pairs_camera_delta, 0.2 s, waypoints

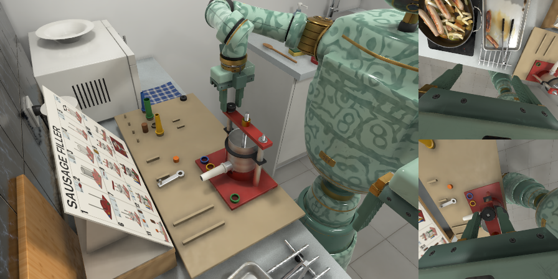R 62 -101 784, 1 74 67, 89 -31 34, 38. L 228 142 314, 1 74 67, -48 -58 65, 110. Base. Camera 730, -1 -74 -67

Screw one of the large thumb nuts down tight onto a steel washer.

R: position x=+1 y=+0 z=-1 rotation rx=-0.2 ry=-20.0 rz=-18.1 | L: position x=+0 y=+0 z=+0 | base forward=+0 left=+0 turn_left=+0.0
